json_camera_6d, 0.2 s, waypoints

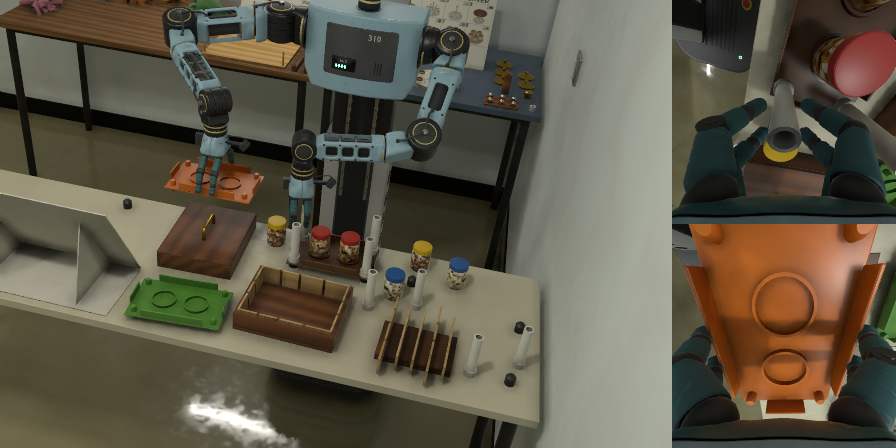R -318 -123 2000, -9 82 56, -22 54 -82, 112, tips 19 -77 124, 19 79 123, -19 79 123, -19 -77 124. L -101 -18 2063, -9 83 56, 8 56 -82, 34, tips 19 25 131, 19 -26 131, -19 -25 131, -19 25 131. Base. Camera 1247, 9 -82 -56
{"right": {"position": [-0.318, -0.123, 2.000], "rotation": [0.972, 0.194, -0.130, -0.216, 0.536, -0.816], "gripper": 0.112, "thumb": [0.019, -0.077, 0.124], "index": [0.019, 0.079, 0.123], "middle": [-0.019, 0.079, 0.123], "ring": [-0.019, -0.077, 0.124]}, "left": {"position": [-0.101, -0.018, 2.063], "rotation": [0.993, 0.031, 0.114, 0.077, 0.563, -0.823], "gripper": 0.034, "thumb": [0.019, 0.025, 0.131], "index": [0.019, -0.026, 0.131], "middle": [-0.019, -0.025, 0.131], "ring": [-0.019, 0.025, 0.131]}, "base": [0.000, 0.000, 0.000]}

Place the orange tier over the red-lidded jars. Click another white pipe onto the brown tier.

{"right": {"position": [-0.316, -0.124, 1.999], "rotation": [0.972, 0.194, -0.130, -0.216, 0.536, -0.816], "gripper": 0.112, "thumb": [0.019, -0.054, 0.132], "index": [0.019, 0.043, 0.134], "middle": [-0.019, 0.031, 0.134], "ring": [-0.019, -0.044, 0.134]}, "left": {"position": [-0.093, -0.066, 2.029], "rotation": [0.993, 0.029, 0.112, 0.076, 0.564, -0.822], "gripper": 0.034, "thumb": [0.019, 0.025, 0.131], "index": [0.019, -0.025, 0.131], "middle": [-0.019, -0.025, 0.131], "ring": [-0.019, 0.025, 0.131]}, "base": [0.000, 0.000, 0.000]}
